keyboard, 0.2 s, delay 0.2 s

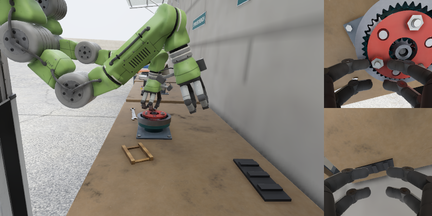R 120 149 561, 42 91 0, 18 -8 98, 25, tips 18 -21 131, 18 21 130, -18 20 131, -18 -20 131. L -44 259 918, -10 99 3, -32 0 -95, 26, tips 18 21 130, 18 -21 130, -18 -16 129, -18 16 129. Base. Camera 346, 1 26 97, 100 -5 0

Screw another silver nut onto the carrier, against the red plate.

L> a1 r1 s6 q16 x1
